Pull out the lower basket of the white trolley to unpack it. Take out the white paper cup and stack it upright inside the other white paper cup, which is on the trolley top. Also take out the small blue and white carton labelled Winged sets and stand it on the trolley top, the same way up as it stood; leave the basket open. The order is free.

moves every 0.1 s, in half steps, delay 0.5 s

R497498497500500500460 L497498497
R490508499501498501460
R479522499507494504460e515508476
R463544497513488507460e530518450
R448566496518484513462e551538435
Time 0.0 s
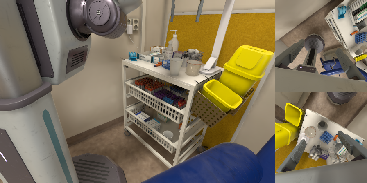C528 R555498429500600500401500515104e532428371 L455482469500600500599500485104e409424411

R432584497523478514500
R428590499526476517500
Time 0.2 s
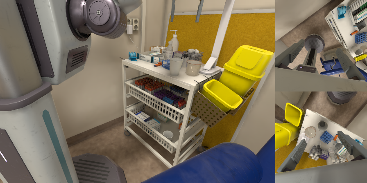C528 R554499429499600500401499515097e533429371 L455482469500600500599500485104e409424411

R422592499526476517500
R422590499526476517500 L497500500
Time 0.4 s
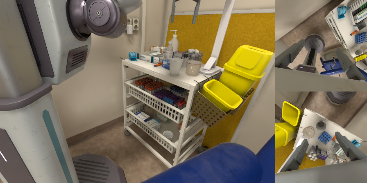C528 R551503429497600504401497511079e535430365 L455482470500600500599500485104e409424411

R421592497526476517500
R421592497527476518500
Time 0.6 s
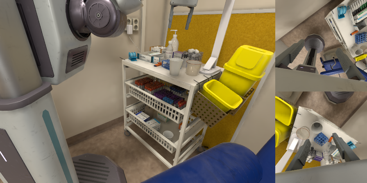C528 R543514428490599513400490501057e542436358 L455481469500600500599500485104e409424411

R426586497524478518500
R432576497521480515500e531618489
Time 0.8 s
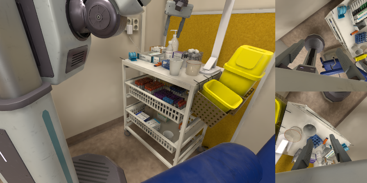C528 R537521429485597519401486494050e550446353 L456482469500600500599500485104e409424411

R434574496520480514500e511566489
R429578495523478514500e501528487
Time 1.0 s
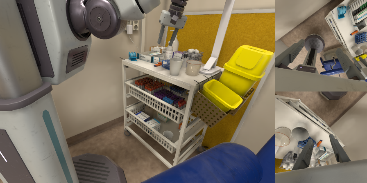C528 R527533429475593528404480481050e557458349 L455482470500600500599500485104e409424412

R425584493524476515500e504524493
R425588493526476517500
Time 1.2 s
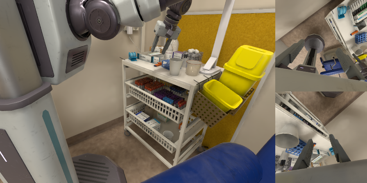C528 R520542429467588533407476472050e562473347 L455482469500600500599500485104e409424412

R428592493524478515500
R434596496523478511500
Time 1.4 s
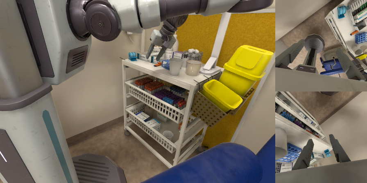C528 R515548429462585536410474466050e564481346 L456482469500600500599500485104e409424411

R443598497521480504500
R458606500517486494500
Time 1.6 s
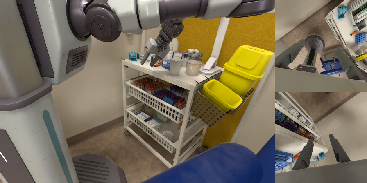C528 R507557428454580539415473456050e564484345 L455482469500600500599500485104e409424411

R473612504511492483500
R493614510504498470500
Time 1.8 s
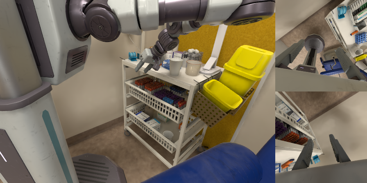C528 R500566428446573541420472447050e565489347 L455482469500600500599500485104e409424411

R509608514500502463500
R518602515497506460500
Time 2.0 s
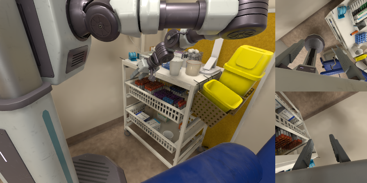C528 R493576428441569543425474439050e566499350 L456482470500600500599500485104e409424411

R521596515496508459500
R523592514496508459500
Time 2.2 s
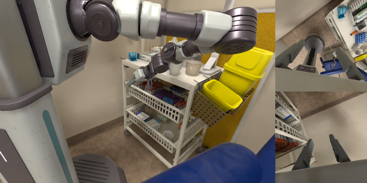C528 R490588428443570544426481435050e565510352 L455482469500600500599500485104e409424411

R524590515496508459500
R524590515497508458500
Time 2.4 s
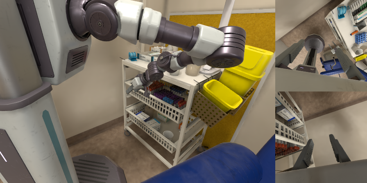C528 R491600430453576544424490435050e563520355 L455482469500600500599500485104e409424411

R524590515497508458500
R526588514496508459500
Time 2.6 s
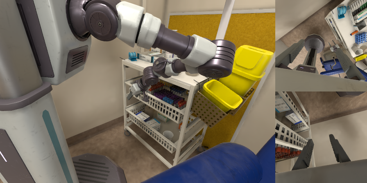C528 R494612432468584544422503438050e560529358 L455482470500600500599500485104e409424411

R526586514496508459500e448568527
R524586515497508460500e445562530
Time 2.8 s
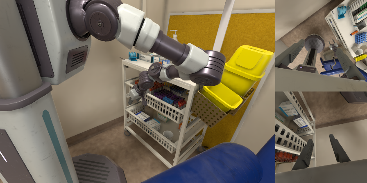C528 R496622434481588543421513440050e557537361 L455482469500600500599500485104e409424411

R526588517498508459500e444554540
R530592518498508459500e439550555
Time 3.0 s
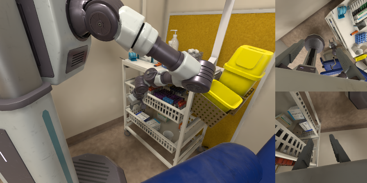C528 R498629435492590543422521441050e552546364 L455482470500600500599500485104e409424411

R535592524497508460500e434544567
R547592535498506467500
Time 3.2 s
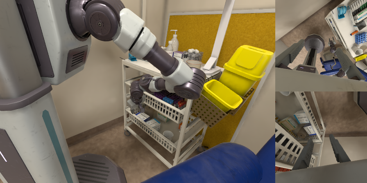C528 R501638436506591541424531442050e546553366 L455482469500600500599500485104e409424411

R554590545498504476500
R560582548
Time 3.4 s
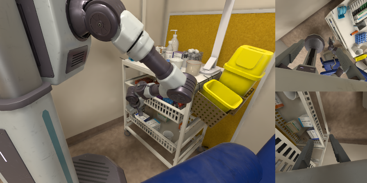C528 R503647438519590540428541444050e540559370 L455482469500600500599500485104e409424411

R558574546501502496500
R554564542
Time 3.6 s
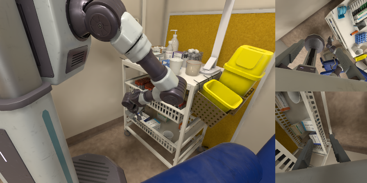C528 R506657440532587538433550445050e534563377 L455482469500600500599500485104e409425411

R543558537
R530546527
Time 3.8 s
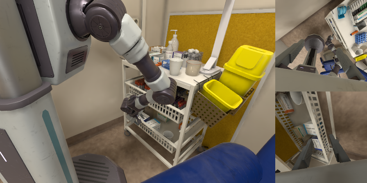C528 R512667445541583537437555445050e527567382 L455482470500600500599500485104e409425411

R520534517
R511516508
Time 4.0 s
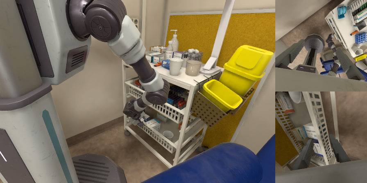C528 R519677451543582537438557446050e521570386 L455482469500600500599500485104e409425411

hold
hold
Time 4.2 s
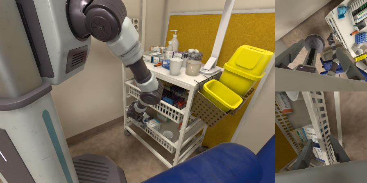C528 R523683454543582537438557446050e514572390 L455482470500600500599500485104e409424411

R500496500500500500463
hold
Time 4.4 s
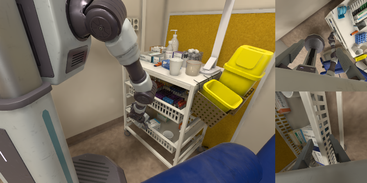C528 R524685456543582537438557446050e507573393 L455482470500600500599500485104e409424411

hold
hold
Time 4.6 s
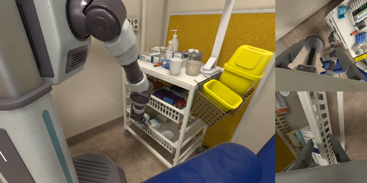C528 R525686456543582537438557446050e506574393 L455482470500600500599500485104e409424411

hold
hold
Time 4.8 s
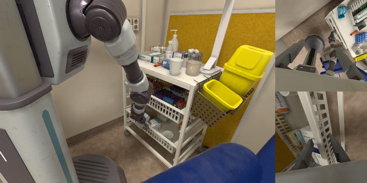C528 R525686456543582537438557446049e506574393 L455482469500600500599500485104e409424411

hold
hold
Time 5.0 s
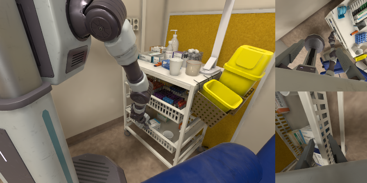C528 R525686456543582537438557446034e506573393 L455482470500600500599500485104e409425411

hold
hold
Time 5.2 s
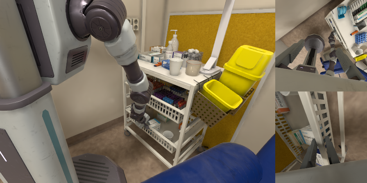C528 R525686457543582537438557446022e506573394 L455482470500600500599500485104e409424411

R487500487
R476500479
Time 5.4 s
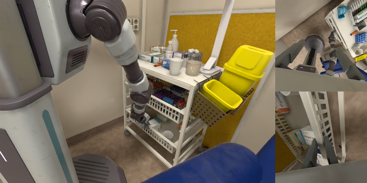C528 R525686457543582537438557446022e506573394 L455482470500600500599500485104e409424411

R460500463
R448500454
R435500441
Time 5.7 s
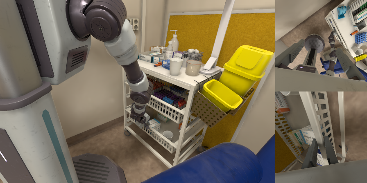C528 R525686457543582537438557446022e506573394 L455482470500600500599500485104e409424411

R428500437
R423500432e498510473
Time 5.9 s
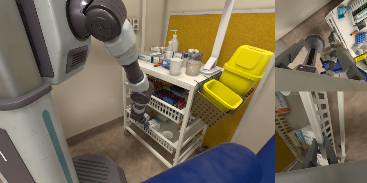C528 R523686454543582537438557446022e507574392 L455482470500600500599500485104e409424411

R423500432
R423500432
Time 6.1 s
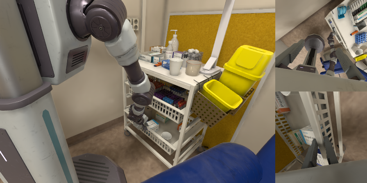C528 R519686451543582537438557446022e508574389 L456482470500600500599500485104e409424411

R423500432
R422500431
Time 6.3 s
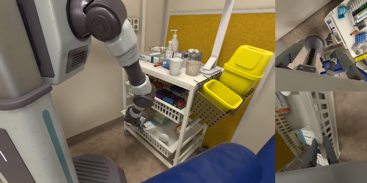C528 R510686444544582538438558446022e509576385 L455482470500600500599500485104e409424411

R422500431
R429500435
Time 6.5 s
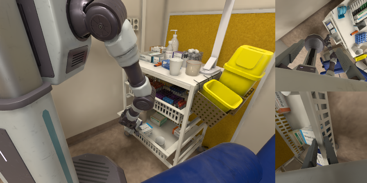C528 R503686437544582538438558447022e508577383 L455482470500600500599500485104e409424411

R438500444
R453500456
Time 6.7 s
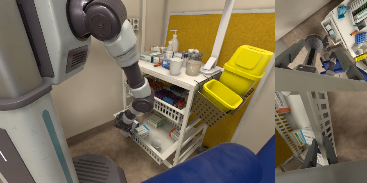C528 R498686433544582538438558447022e507578381 L455482470500600500599500485104e409424411

R466500466
R480500480
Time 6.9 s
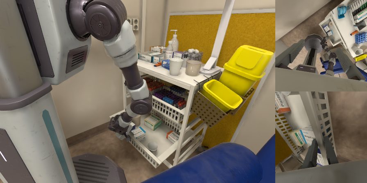C528 R490686426544582538438558447022e504579379 L455482470500600500599500485104e409424411

R490500487
hold
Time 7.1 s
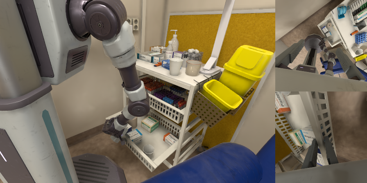C528 R483686420543582538438558447022e501581377 L455482469500600500599500485104e409424411

hold
R500498500500500500500
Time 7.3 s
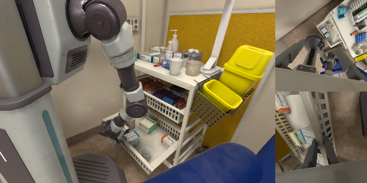C528 R481686418543582538438558447022e499581377 L455482469500600500599500485104e409425411

hold
hold
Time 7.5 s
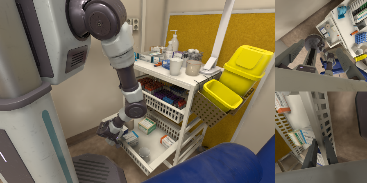C528 R480686417543582538438558446022e499581376 L455482469500600500599500485104e409425411

hold
R500498500500500500522
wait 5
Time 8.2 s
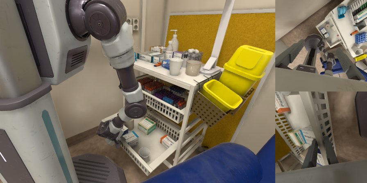C528 R480686417543582538438558446022e499581376 L455482469500600500599500485104e409425411

R496494496
R487482487499500501500
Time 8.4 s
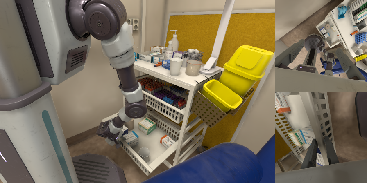C528 R480686418543582538438558446035e499581376 L455482469500600500599500485104e409425411

R482464482
R480442483
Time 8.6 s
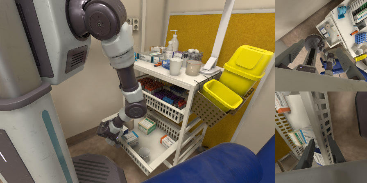C528 R480686418543582538438558446044e499581376 L455482469500600500599500485104e409425411

R486428489499498499540
R497426497494490497540
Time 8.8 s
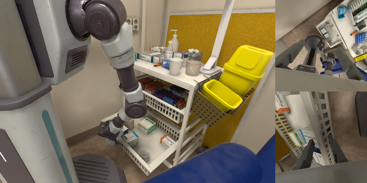C528 R480686417543582538438558446044e499581376 L455482470500600500599500485104e409425411

R506440506490482496540
R511464511487476493540
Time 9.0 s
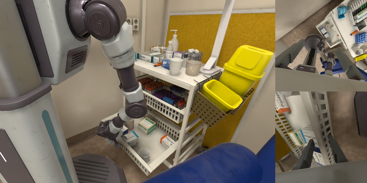C528 R478684416543582537438557446044e501581377 L455482470500600500599500485104e409425411

R511486514484470493535
R511500514483466492500
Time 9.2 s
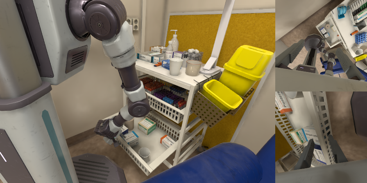C528 R476675414542583537438556445044e505579380 L455482469500600500599500485104e409425411

R513504516483466492500
R511506514483466492500
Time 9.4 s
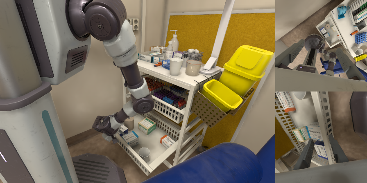C528 R477669414541583537442555440058e510576384 L455482470500600500599500485104e409425411

R513506513482466493500
R513504513482466493500
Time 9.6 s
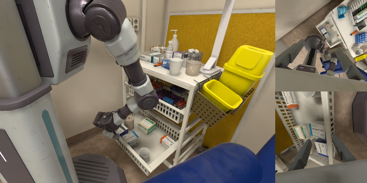C528 R478667416539584536450553431076e513574384 L455482470500600500599500485104e409425411

R513504513483468494500
R511504514484468493500
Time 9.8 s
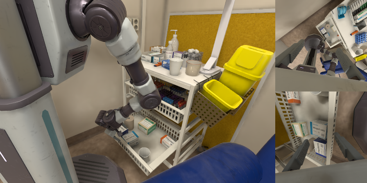C528 R479668417538585536458551425089e515573383 L455482469500600500599500485104e409425411

R513506513483466492500
R511506514482466493500
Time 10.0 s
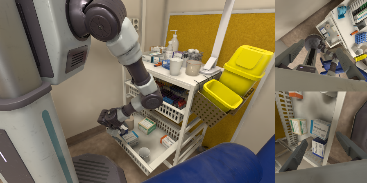C528 R480668419536586535469547417093e517573382 L455482469500600500599500485104e409425411

R514506514482466493500
R514506514482468493500
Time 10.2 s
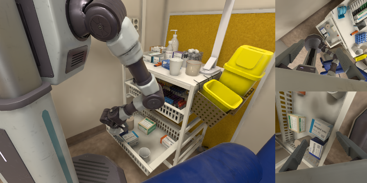C528 R482669421533588533483540410093e519572381 L455482469500600500599500485104e409425411

R514504514483468492500
R513504513483466492500
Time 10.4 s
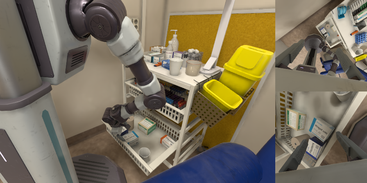C528 R484670422532589532495535407093e520572381 L455482469500600500599500485104e409425411

R513504513482466493500
R514504511482466493500
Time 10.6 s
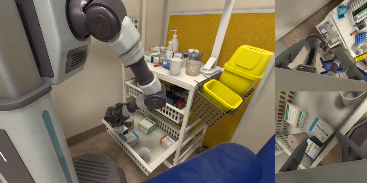C528 R484671423531590530504530405093e521571381 L455482470500600500599500485104e409425411

R513504513483468494500
R513504513484470493500
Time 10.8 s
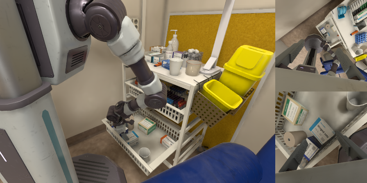C528 R486671425530591528516524404093e521571381 L455482469500600500599500485104e409425411

R511504511486474494500
R509502508489480494500
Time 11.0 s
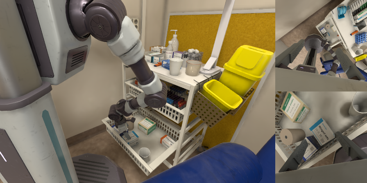C528 R488672426529592525532516406093e521570382 L455482470500600500599500485104e409425411

R504500504493486496500
hold
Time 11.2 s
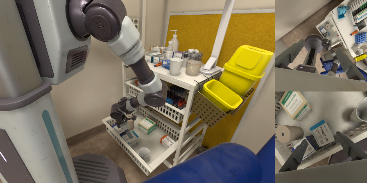C528 R489673428528593523543509410093e521570384 L455482469500600500599500485104e409425411

R500498500500498500500
hold
